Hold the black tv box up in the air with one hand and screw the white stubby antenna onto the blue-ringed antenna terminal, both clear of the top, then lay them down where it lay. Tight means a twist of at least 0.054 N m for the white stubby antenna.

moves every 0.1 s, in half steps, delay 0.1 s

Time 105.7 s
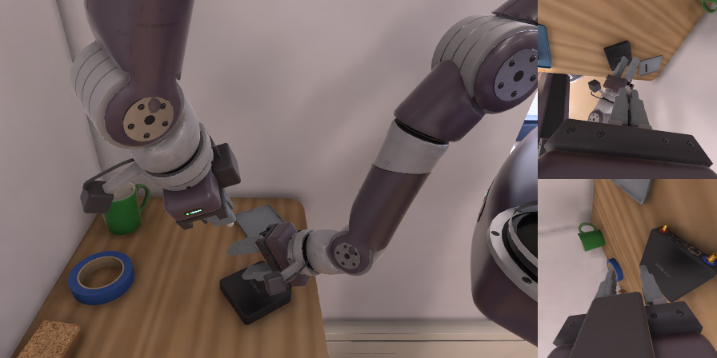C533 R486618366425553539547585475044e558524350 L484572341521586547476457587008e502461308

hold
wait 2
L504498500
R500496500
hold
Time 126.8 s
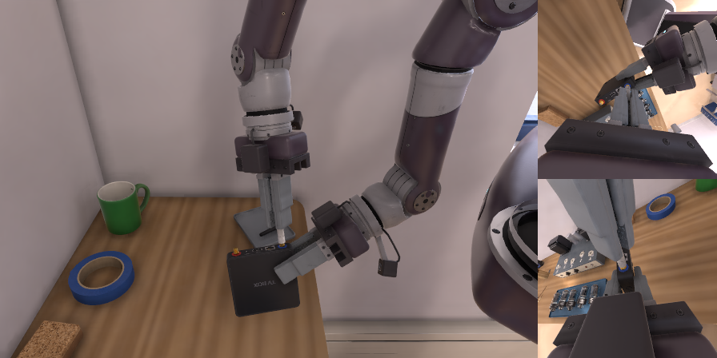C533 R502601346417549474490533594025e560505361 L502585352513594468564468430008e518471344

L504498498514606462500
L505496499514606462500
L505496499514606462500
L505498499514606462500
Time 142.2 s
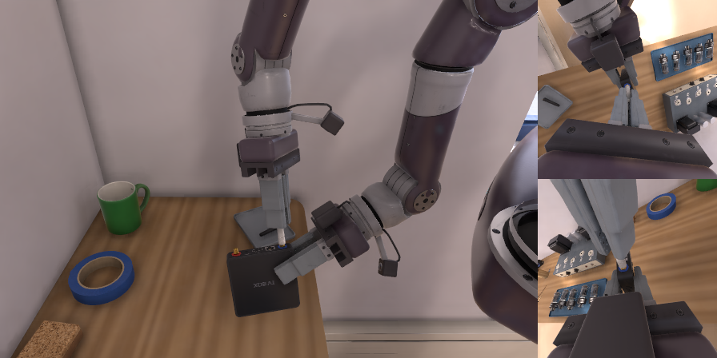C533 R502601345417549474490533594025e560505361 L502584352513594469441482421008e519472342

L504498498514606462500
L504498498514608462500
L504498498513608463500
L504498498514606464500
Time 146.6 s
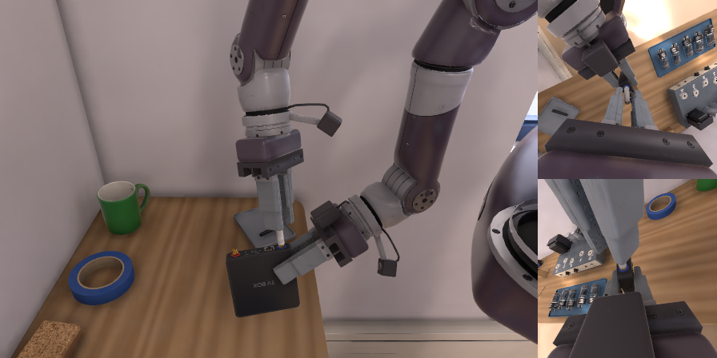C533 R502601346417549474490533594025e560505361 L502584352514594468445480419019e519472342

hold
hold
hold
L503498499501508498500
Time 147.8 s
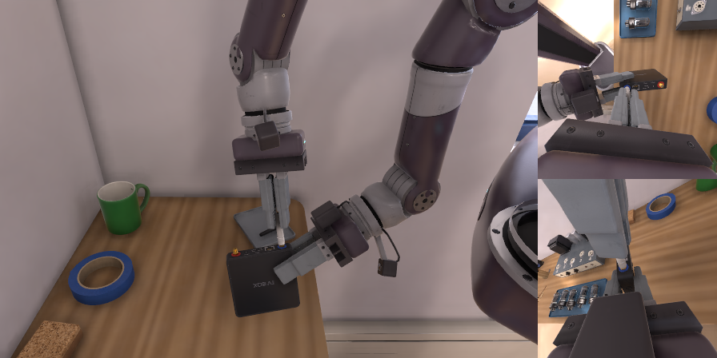C533 R502601346417549474490533594025e560505361 L502584352513594468408524531008e519472342

L504498500516610463500
L503498499516608463500
L504498498516608463500
L504498498517608461500
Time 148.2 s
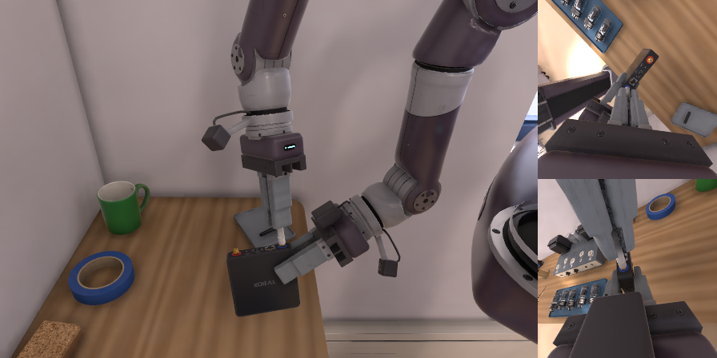C533 R502601346417549474490533594025e560505361 L502584352513594468466534588008e519472342

L504498498515610460500
L504498498514608462500
L503498499516608463500
L503498499514602464500
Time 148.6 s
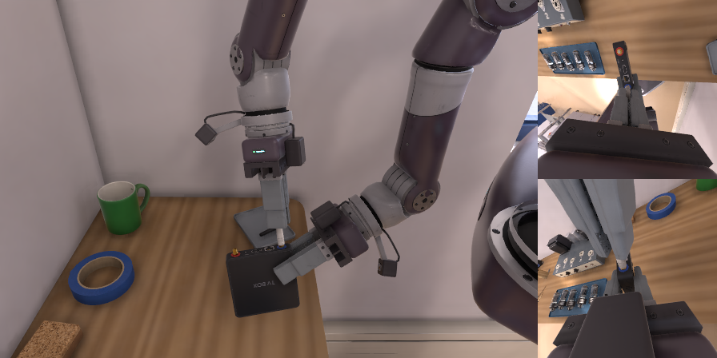C533 R502601346417549474491533594025e560505361 L502584352514594469547522586008e518472342

L503498499509566477500
hold
hold
hold
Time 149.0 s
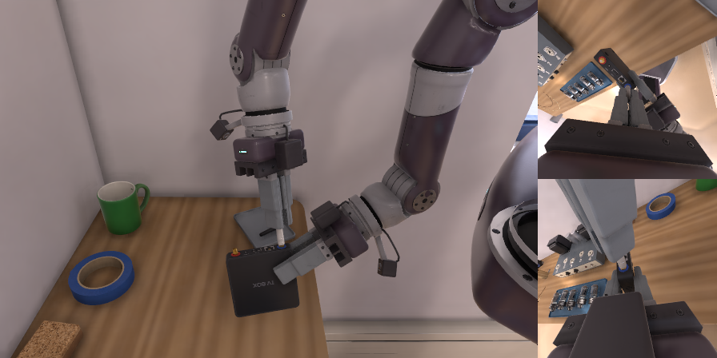C533 R502601346417549474491533594025e560505361 L502584352514594468571513569008e518472343

L503498499499500502522
hold
hold
hold
L501490503
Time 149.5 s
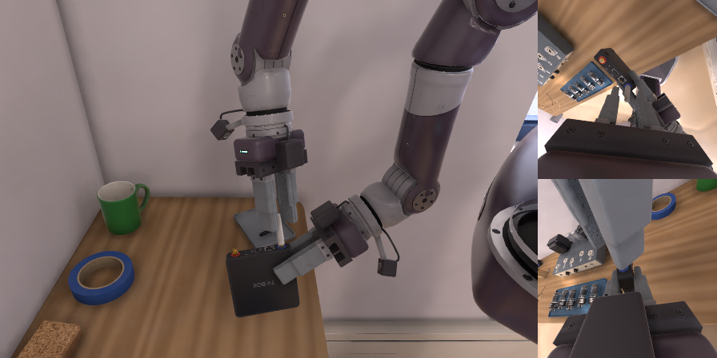C533 R502601346417549474490533594025e560505361 L502584352513594468571514569030e518472343

L500476507
L496460511
L492446514
R505500503496502502500 L477446500500492500511
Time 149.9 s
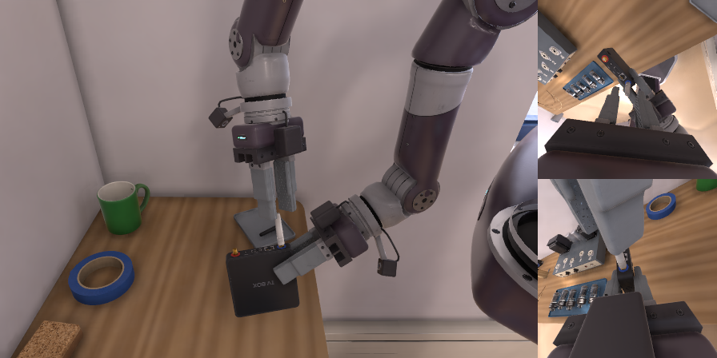C533 R502601346417549474490533594025e560505361 L501579354513594468571514569030e520469342

R509502508489506503500 L461464472500480500500
R515508514481510505500 L445482444501470498500
R519512519474512508500 L439494426498466499500
R523514523469514509500 L444498426498468499500
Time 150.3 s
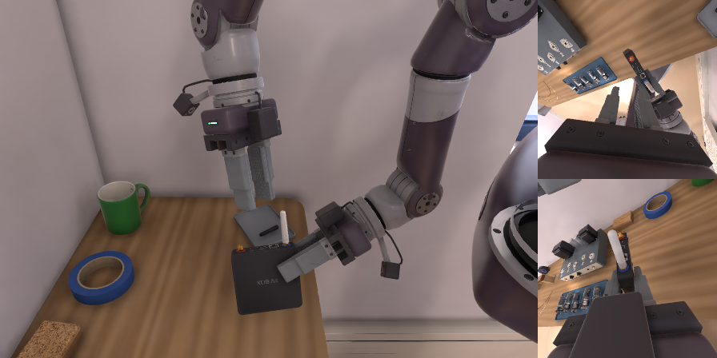C533 R504603348414544473495544590025e560510364 L490572344520594472557513581034e514465332

R527516525467516508500 L462498440499474502500
R526514527466516510500 L479498462499484502500
R528516526466516510500 L494498482
R527516528466516510500
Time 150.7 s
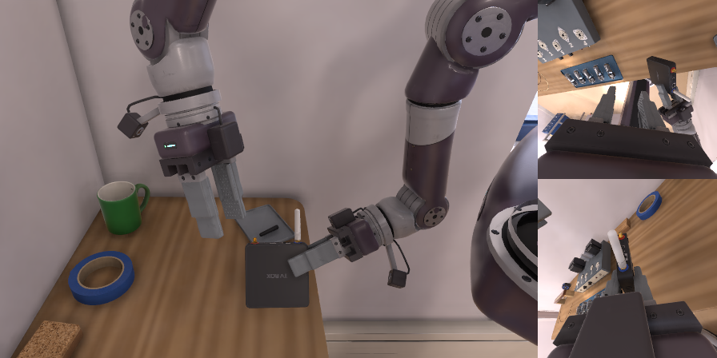C533 R509607354409532474501565576025e561520369 L484572335523594474546513588041e509465326

R527516528467518508500
R526516527467516508500
R526516527467516508500
R526516527466516510500
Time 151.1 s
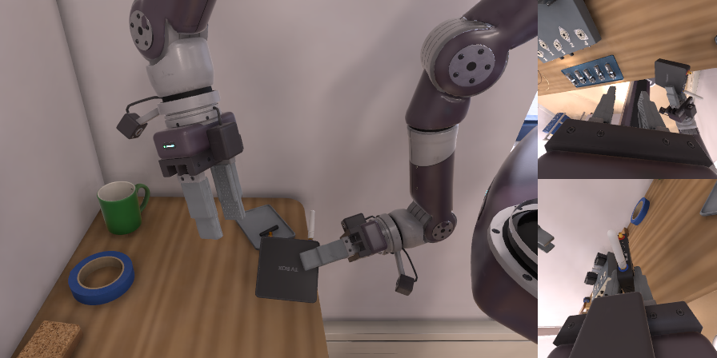C533 R514611360405521478504581558025e563531374 L484572335523594474546513588041e509465327

R527516528467516508500
R526516530467518508500
R526516530467518508500
R527516528466516510500
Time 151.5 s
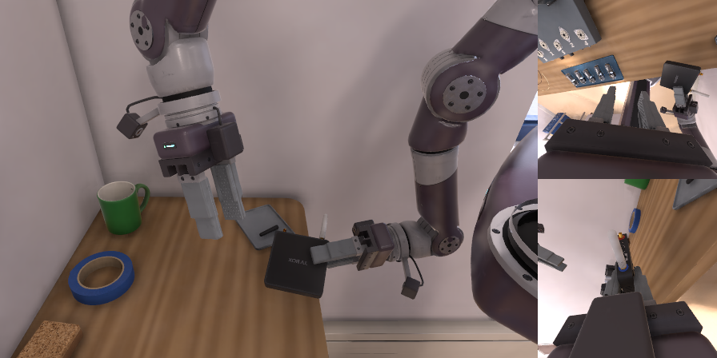C533 R519615366402511486505593536025e567541377 L484572335523594474546513588041e509465327

R527516528466516510500
R526516530467516508500
R526518530467516508500
R524522526473514507500
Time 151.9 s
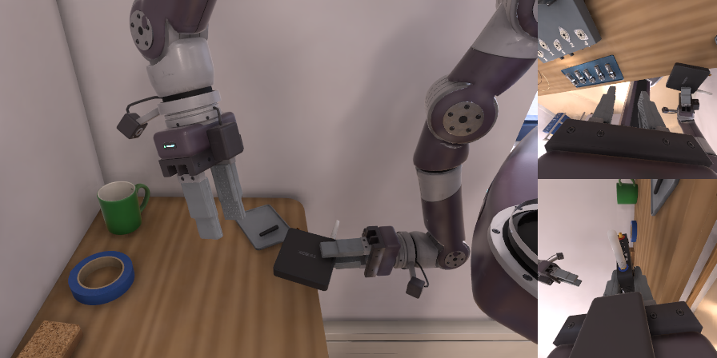C533 R524619372400502495502599511025e571550379 L484572335523594474546513588041e509465327

R516530519478512505500
R507536511486508503500
R500540504
R496538500
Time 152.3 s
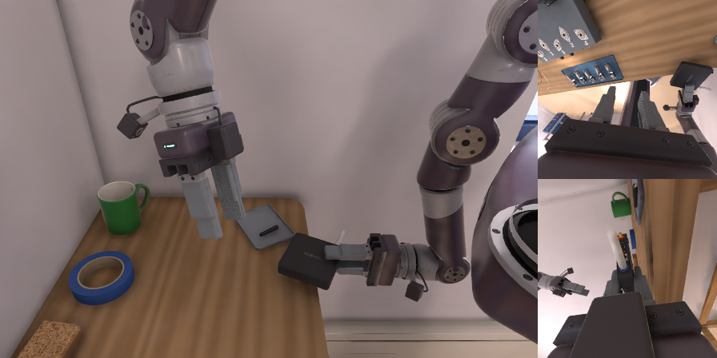C533 R526625375400499501499600500025e574557378 L484572335523594474546513588041e509465327

R496532500
R496524500
R496518500
R497512498
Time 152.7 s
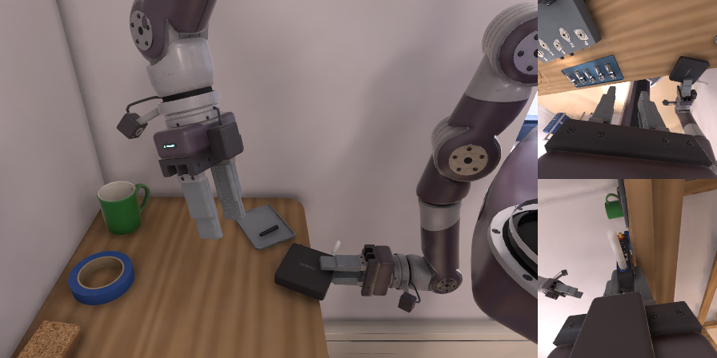C533 R524631375400499501499600500025e576564377 L484572335523594474546513588041e509465327

hold
R500502500
hold
hold
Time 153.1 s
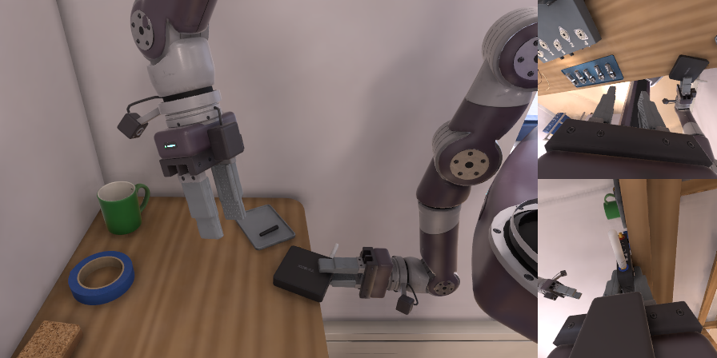C533 R524633375400499501499600500025e577565376 L485572335523594474546513588041e509466327

hold
R501500498501500498519
hold
hold
hold
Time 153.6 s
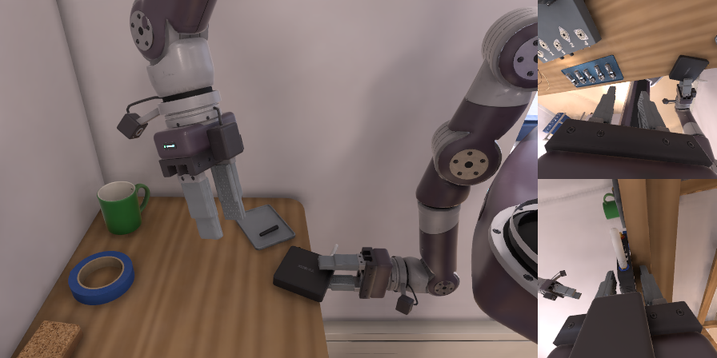C533 R524633375400500501500600500044e577565376 L484572335523594474546513588041e509466327

R510498499 L503498499
R523498500
R540498499
R558498497
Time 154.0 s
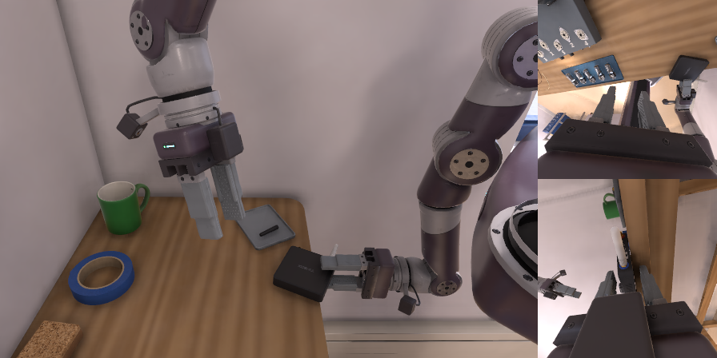C533 R526633375400500501500600500044e578565377 L484572335523594474546513588041e509466327

R559488496499500497500
R546472497500500493500
R524452498500500484500e488428516 Le501500498
R507436500500500472500
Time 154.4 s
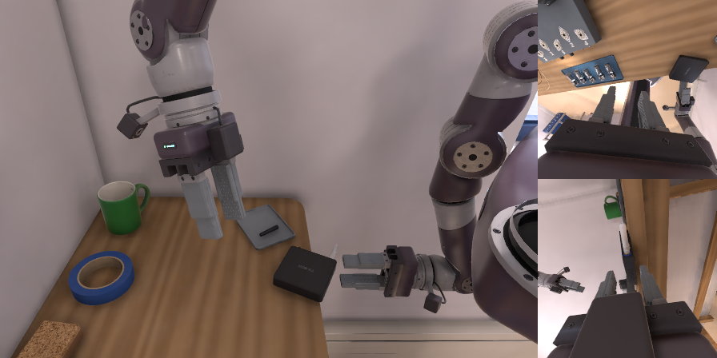C533 R536630375400503501503600500044e580563380 L484572335523594474546513588041e509466327

R489438498500498469500
R470456496499492474500
R445476490501482482500
R419490486502472485500
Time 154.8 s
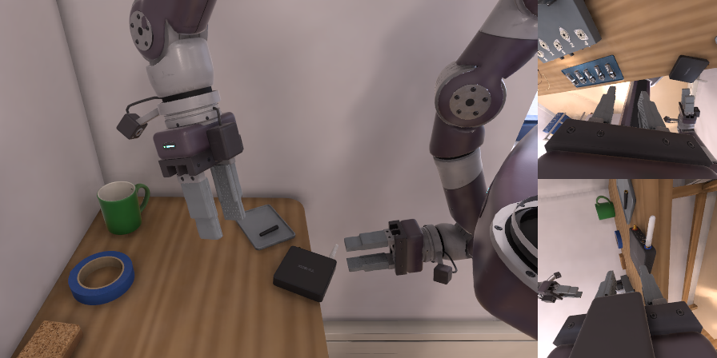C533 R535620374403523499523597500044e573541382 L484572335523594474546513588041e509466327

R404498484502466485500
R400500484502464485500
R417506487500470488500
R442518491501480491500
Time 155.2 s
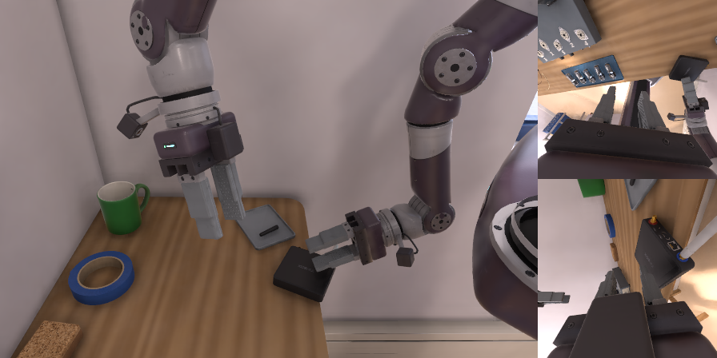C533 R516619371408534479533594508044e565531385 L484572335523594474546513588041e509466327

R468522495
R485518498501496498500
R490510497500502500500
R486506496501510498500
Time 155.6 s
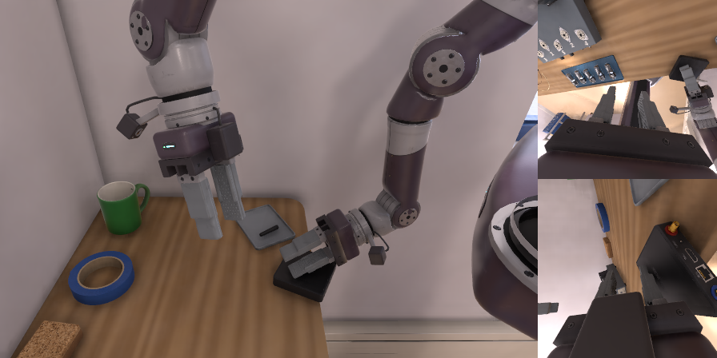C533 R507623370412537471535593511042e563533385 L484572335523594474546513588041e509466326

R472506492501520498500
R458508489501526498500
R454506487501530498500
R452506487501532498500
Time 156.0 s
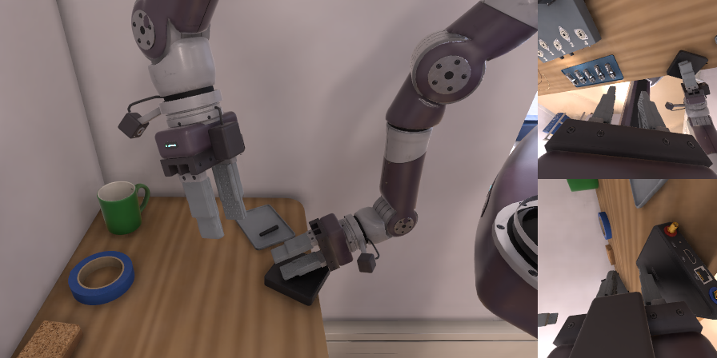C533 R501623369408537484536593506042e560533375 L485572335523594474546513588041e509466327

R453508488503532499500
R458506489503532499500
R458506489501532498500
R458508489501532498500
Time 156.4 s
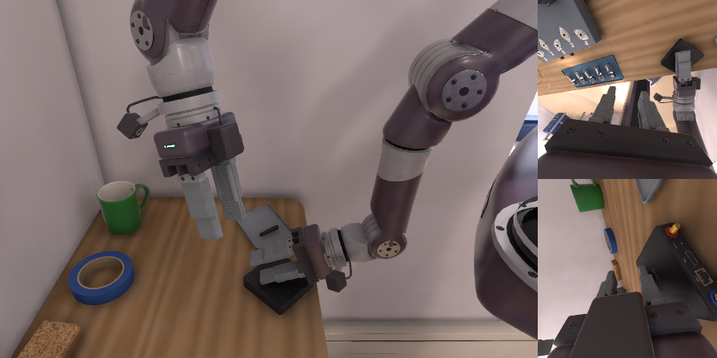C533 R491623366407536505536593498042e557534362 L485572335523594474546513588041e509466327

R460508490501530498500
R466508491501526498500
R475508492499520497500
R487508494499514497500
